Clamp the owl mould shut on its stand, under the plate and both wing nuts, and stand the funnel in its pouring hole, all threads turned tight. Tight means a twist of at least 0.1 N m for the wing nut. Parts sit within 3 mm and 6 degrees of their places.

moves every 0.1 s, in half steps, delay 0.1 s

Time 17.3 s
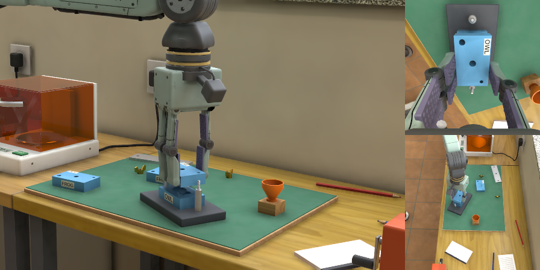C514 R500572490500600500586500551042e412507511

R500510500
R500510500
R500510500
R500510500
R500510500
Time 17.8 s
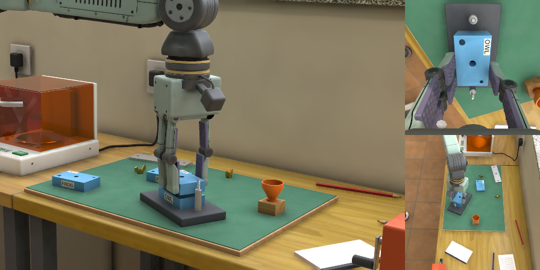C514 R500575490500600500586500551042e412508512

R500506500
R500502500
hold
hold
R500502500500500500514
R500500500
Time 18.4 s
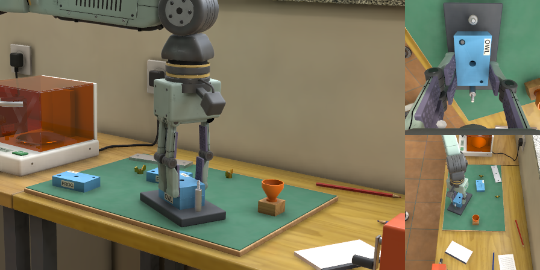C514 R500576490500600500586500551042e413509512

hold
hold
hold
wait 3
R500488503
R500472506500498500500
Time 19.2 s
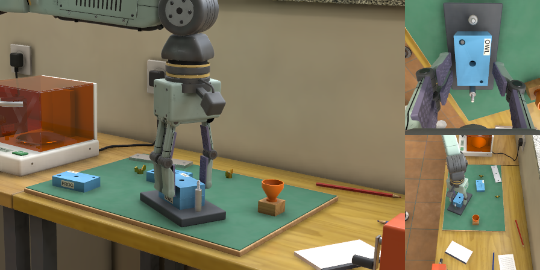C514 R500576490500600500586500551056e413509512

R496450517500496500500
R494440535500492500494
R490450563500484500500
R486470589500476500500
R484490604500472500500
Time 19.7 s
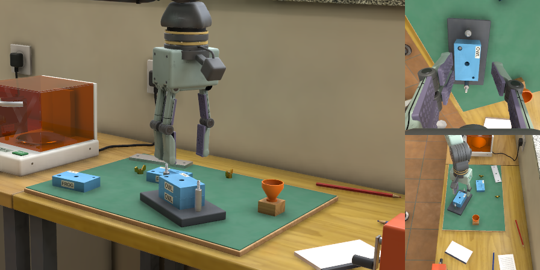C514 R499564497500600501582500557050e409504511

R482504608500472500500
R482510614500472500500
R482512617501470501500
R480510612501470501500
R480512612503472500500
